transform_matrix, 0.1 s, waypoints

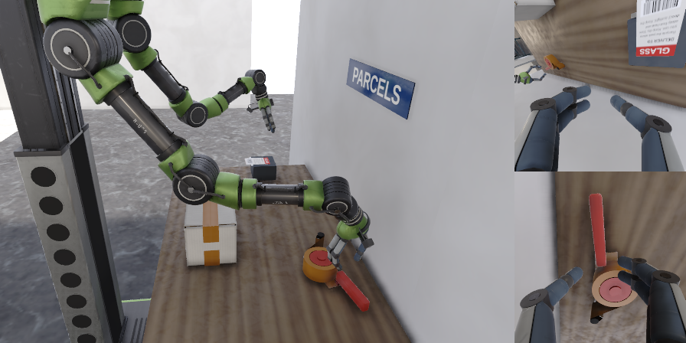R 712 -311 107, 1 3 -100, -97 -25 -2, 50, tips 0 -34 146, 12 33 147, -12 33 147. L 616 429 249, 21 -62 -75, 31 77 -55, 28, tips 0 23 145, 12 -22 146, -12 -22 146. Base. Camera 343 -1042 744, 13 89 -43, 99 -13 3
right matrix: 0.248 -0.969 0.011 0.712 -0.969 -0.247 0.030 -0.311 -0.027 -0.018 -0.999 0.107; gripper: 0.050; thumb: 0.000 -0.034 0.146; index: 0.012 0.033 0.147; middle: -0.012 0.033 0.147
left matrix: -0.928 0.307 0.213 0.616 0.113 0.774 -0.623 0.429 -0.356 -0.554 -0.752 0.249; gripper: 0.028; thumb: 0.000 0.023 0.145; index: 0.012 -0.022 0.146; middle: -0.012 -0.022 0.146
base: 0.000 0.000 0.000

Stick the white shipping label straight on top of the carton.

right matrix: 0.246 -0.969 0.014 0.712 -0.968 -0.245 0.046 -0.311 -0.042 -0.025 -0.999 0.110; thumb: 0.000 -0.035 0.146; middle: -0.012 0.032 0.147
left matrix: -0.802 -0.130 0.583 0.524 -0.509 0.658 -0.555 0.423 -0.311 -0.742 -0.594 0.186; thumb: 0.000 0.023 0.146; index: 0.012 -0.021 0.146
base: 0.001 0.000 0.000
